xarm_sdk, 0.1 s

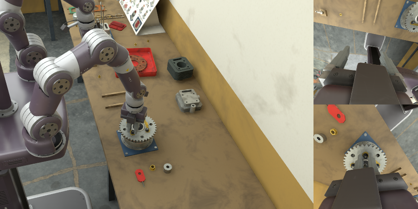R 400 -83 118, -1 0 -100, -83 55 1, 18. L 285 221 311, 1 1 -100, -1 -100 -1, 94. Base. Camera 88 -1007 1199, 29 66 -69, 94 -32 9
right.set_servo_cartesian([399.5, -83.3, 117.8, 179.6, -0.1, -123.7])
right.set_gripper_position(163)
left.set_servo_cartesian([284.7, 221.0, 311.1, -179.6, -0.4, -0.4])
left.set_gripper_position(850)
base.move(0.0, 0.0, 0.0)

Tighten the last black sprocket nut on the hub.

right.set_servo_cartesian([399.6, -83.6, 117.7, 179.8, 0.3, -96.2])
left.set_servo_cartesian([285.0, 221.0, 311.0, -179.6, -0.4, -0.4])
base.move(0.0, 0.2, 0.0)
